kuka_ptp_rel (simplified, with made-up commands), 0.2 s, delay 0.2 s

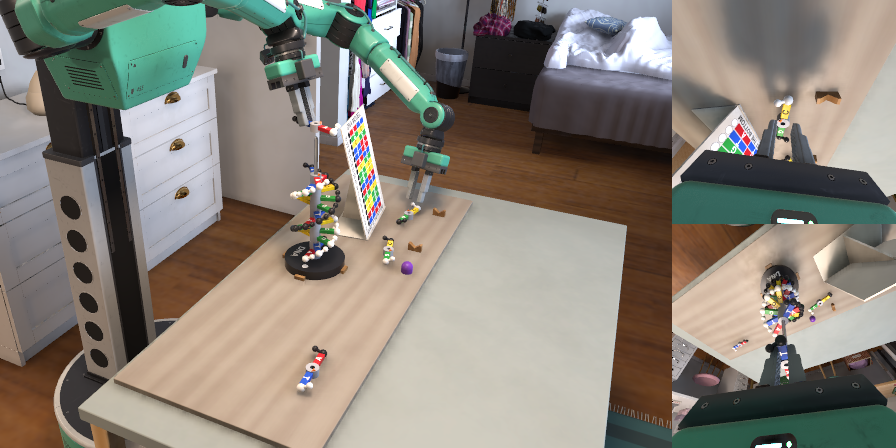R joints 110 13 -108 117 82 -81 122, 489 3 347, 36 -12 -93, 31 95 0, 11. L joints 70 46 -99 68 110 -60 -90, 640 331 65, -8 -37 -93, 98 -21 0, 21. Torso joints 778. Base. Camera 1040 -1094 770, -35 81 -48, 91 41 3

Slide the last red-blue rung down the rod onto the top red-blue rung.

R: PTP_REL {A1 -0.78, A2 -0.22, A3 -0.57, A4 -0.02, A5 -0.98, A6 0.30, A7 0.48}
R: GRIP(0.2)
